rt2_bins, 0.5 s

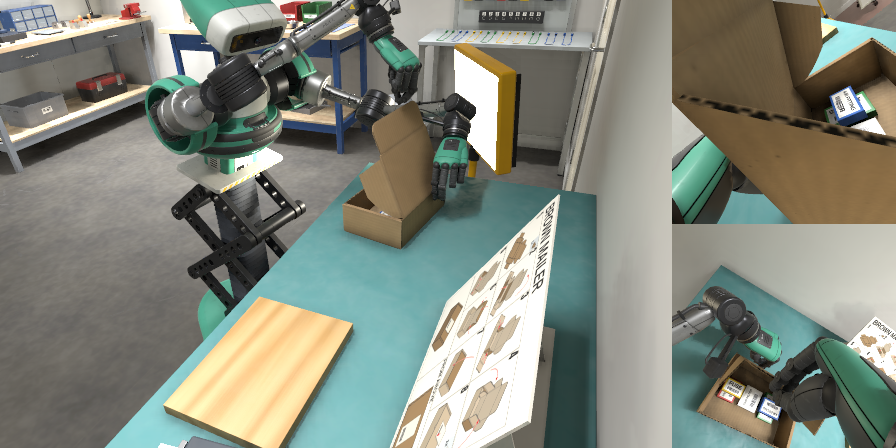R 554 54 287, -11 1 -99, 99 -1 -11, 0, tips 15 42 123, 24 50 125, 6 50 125, -10 41 61, -22 41 55. L 671 47 68, 6 -21 -98, -28 94 -21, 0, tips 15 -43 124, 24 -51 126, 6 -52 125, -10 -41 61, -22 -40 55. Base. Camera 1082 -893 616, -52 67 -53, 81 59 -5

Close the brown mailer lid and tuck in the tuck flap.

0 125 128 115 128 118 128 255 128 129 128 128 128 128 128 128 128 128 128 128 128 128 128 128 128 128 128 128 128 253 128 128 128 128 128 128 128 128 128 128 128 128 128 128 128 128 128 128
